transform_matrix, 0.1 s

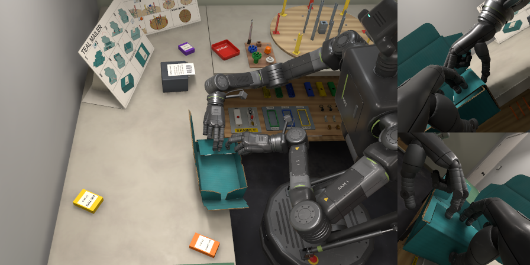R 525 -19 825, 11 48 -87, 4 87 48, 57, tips 15 10 124, 24 82 125, 6 82 126, -10 40 67, -22 39 59. L 451 5 823, 51 -18 -84, -84 11 -53, 55, tips 15 -12 124, 23 -82 125, 6 -82 125, -10 -40 66, -22 -39 60. Base. Camera 664 887 1922, -5 -66 -75, -100 5 2
right matrix: -0.993 0.039 0.107 0.525 0.086 0.874 0.478 -0.019 -0.075 0.484 -0.872 0.825; gripper: 0.057; thumb: 0.015 0.010 0.124; index: 0.024 0.082 0.125; middle: 0.006 0.082 0.126; ring: -0.010 0.040 0.067; little: -0.022 0.039 0.059
left matrix: -0.185 -0.842 0.508 0.451 -0.978 0.107 -0.177 0.005 0.095 -0.529 -0.843 0.823; gripper: 0.055; thumb: 0.015 -0.012 0.124; index: 0.023 -0.082 0.125; middle: 0.006 -0.082 0.125; ring: -0.010 -0.040 0.066; little: -0.022 -0.039 0.060
base: 0.000 0.000 0.000

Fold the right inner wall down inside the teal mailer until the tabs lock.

right matrix: -0.994 0.033 0.101 0.525 0.075 0.889 0.452 -0.018 -0.075 0.457 -0.887 0.822; gripper: 0.054; thumb: 0.016 0.013 0.124; index: 0.024 0.081 0.125; middle: 0.006 0.080 0.126; ring: -0.010 0.040 0.066; little: -0.021 0.040 0.059
left matrix: -0.185 -0.844 0.504 0.451 -0.978 0.109 -0.178 0.005 0.095 -0.526 -0.845 0.822; middle: 0.007 -0.082 0.125; little: -0.021 -0.039 0.059
